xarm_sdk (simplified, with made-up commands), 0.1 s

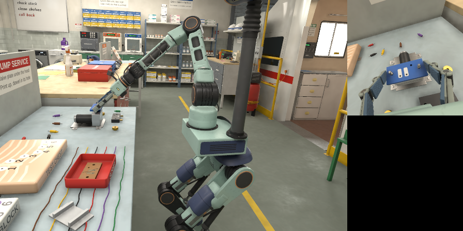R 522 -257 100, 73 -5 -68, -7 -100 1, 111. Base. Camera 397 1007 455, -21 -93 -31, -98 21 5
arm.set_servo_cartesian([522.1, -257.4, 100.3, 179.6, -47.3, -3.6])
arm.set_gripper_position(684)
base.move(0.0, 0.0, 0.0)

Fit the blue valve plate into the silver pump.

arm.set_servo_cartesian([521.1, -257.4, 94.3, 179.6, -47.3, -3.6])
arm.set_gripper_position(648)
base.move(-0.1, 0.0, 0.0)
